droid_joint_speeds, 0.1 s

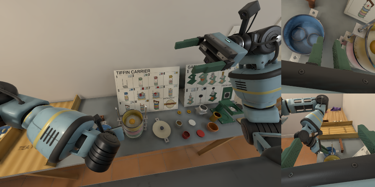R joints 70 40 -6 111 -56 79 -39, 430 -179 454, -2 99 -12, 99 4 17, 110. L joints 114 21 -116 137 -139 99 132, 394 106 119, 63 12 -76, 20 -98 0, 20. Torso joints 436. Base. Head -7 45. Camera 179 -10 569, 70 -9 -71, -13 -99 0

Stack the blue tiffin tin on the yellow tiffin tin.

[-0.01, 0.01, 0.01, 0.01, 0.01, 0.00, 0.00, 0.00, -0.05, 0.02, -0.09, -0.05, -0.11, -0.06, 0.00, 0.82, 0.001, 0.000, 0.000, 0.00, 0.00, 0.00]
